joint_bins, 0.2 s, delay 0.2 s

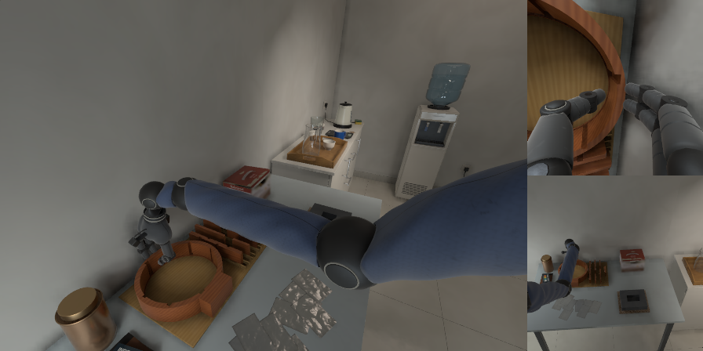R joints 35 23 16 51 -32 -73 27, 933 -676 71, 25 -10 -96, 90 -34 27, 30, tips 0 -28 176, 15 25 177, -15 25 177. Torso joints 913. Base. Camera 509 -146 657, 11 -89 -45, -99 -12 0

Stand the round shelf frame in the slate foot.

129 128 126 124 130 131 127 52 128 128 128 128 128 128 128 128 128 128 128 128 128
